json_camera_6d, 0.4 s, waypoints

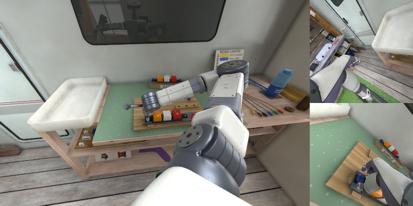R -47 84 694, 0 77 63, -13 -63 77, 9, tips 10 29 124, 21 60 125, 6 45 70, -10 42 62, -22 41 56. L -493 99 348, 0 78 63, 86 32 -40, 96, tips 15 12 123, 21 -106 124, 4 -106 125, -13 -107 122, -28 -104 102. Base. Head -59 39. Camera 553, 0 -78 -63
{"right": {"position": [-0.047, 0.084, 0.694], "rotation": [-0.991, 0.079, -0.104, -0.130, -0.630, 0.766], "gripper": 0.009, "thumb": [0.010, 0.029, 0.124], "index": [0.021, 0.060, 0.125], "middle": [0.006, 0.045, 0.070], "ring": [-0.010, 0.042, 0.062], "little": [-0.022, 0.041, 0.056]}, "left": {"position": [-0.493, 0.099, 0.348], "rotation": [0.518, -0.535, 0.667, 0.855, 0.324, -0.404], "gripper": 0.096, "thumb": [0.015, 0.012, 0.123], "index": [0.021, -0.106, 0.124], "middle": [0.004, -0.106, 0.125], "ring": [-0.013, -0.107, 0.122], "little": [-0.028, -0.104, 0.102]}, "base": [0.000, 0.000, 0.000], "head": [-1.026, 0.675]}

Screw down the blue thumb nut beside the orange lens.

{"right": {"position": [-0.047, 0.084, 0.694], "rotation": [-0.992, 0.079, -0.103, -0.130, -0.629, 0.766], "gripper": 0.011, "thumb": [0.017, 0.026, 0.124], "index": [0.015, 0.064, 0.125], "middle": [0.006, 0.045, 0.070], "ring": [-0.010, 0.042, 0.062], "little": [-0.021, 0.041, 0.056]}, "left": {"position": [-0.493, 0.098, 0.348], "rotation": [0.518, -0.535, 0.667, 0.855, 0.324, -0.404], "gripper": 0.096, "thumb": [0.015, 0.012, 0.123], "index": [0.021, -0.106, 0.124], "middle": [0.004, -0.106, 0.125], "ring": [-0.013, -0.107, 0.122], "little": [-0.028, -0.104, 0.102]}, "base": [0.000, 0.000, 0.000], "head": [-1.026, 0.676]}
